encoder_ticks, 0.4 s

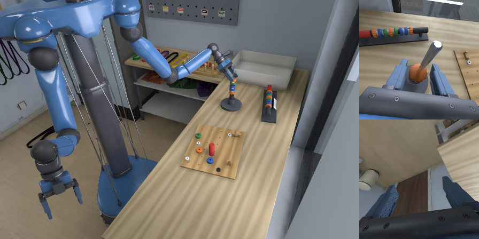R joints 23 20 110 0 -108 -23, 548 -417 241, 35 -15 -93, 3 99 -15, 94. L joints 77 25 88 39 -89 125, 347 733 223, 69 17 -70, 24 -97 0, 49. Torso joints 716. Base. Camera 1205 -366 1003, -62 47 -63, 64 77 -6
2314,2276,3302,2050,819,1784,94,2922,2334,3053,2496,1032,3474,49,716,0,0,2048

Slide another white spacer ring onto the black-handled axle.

2315,2275,3303,2050,819,1783,94,2952,2317,3105,2509,987,3475,49,716,0,0,2048
